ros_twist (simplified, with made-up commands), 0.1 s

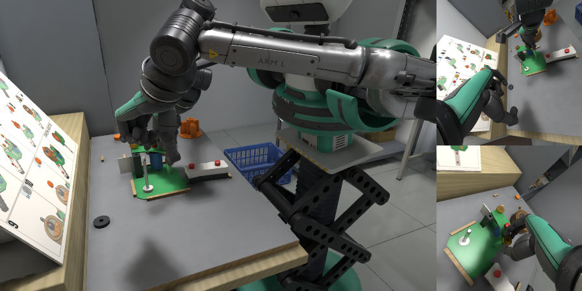R 464 -48 113, 1 0 -100, 38 -93 0, 21, tips 16 31 124, 24 66 125, 6 67 126, -10 43 56, -22 42 51. L 526 199 212, 1 -1 -100, -35 94 -1, 37, tips 15 -11 113, 15 -83 114, 7 -44 74, -10 -40 66, -21 -39 60. Base. Camera 587 643 440, -33 -84 -43, -93 36 -1

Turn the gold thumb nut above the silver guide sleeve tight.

right_twist: {linear: {x: -0.006, y: -0.005, z: 0.001}, angular: {x: -0.02, y: 0.00, z: 2.10}}
right_gripper: {position: 0.025}
right_thumb: {thumb_x: -0.001, thumb_y: -0.029, thumb_z: 0.000}
right_index: {index_x: -0.001, index_y: 0.025, index_z: 0.001}
right_middle: {middle_x: 0.000, middle_y: 0.027, middle_z: -0.004}
right_ring: {ring_x: 0.000, ring_y: -0.006, ring_z: 0.011}
right_little: {little_x: 0.000, little_y: 0.000, little_z: 0.000}
left_twist: {linear: {x: 0.000, y: 0.000, z: 0.000}, angular: {x: 0.00, y: 0.00, z: 0.00}}
left_gripper: {position: 0.037}
left_thumb: {thumb_x: 0.000, thumb_y: 0.000, thumb_z: 0.000}
left_index: {index_x: 0.000, index_y: 0.000, index_z: 0.000}
left_middle: {middle_x: 0.000, middle_y: 0.000, middle_z: 0.000}
left_ring: {ring_x: 0.000, ring_y: 0.000, ring_z: 0.000}
left_little: {little_x: 0.000, little_y: 0.000, little_z: 0.000}
cmd_vel: {linear: {x: 0.000, y: 0.000}, angular: {z: 0.00}}
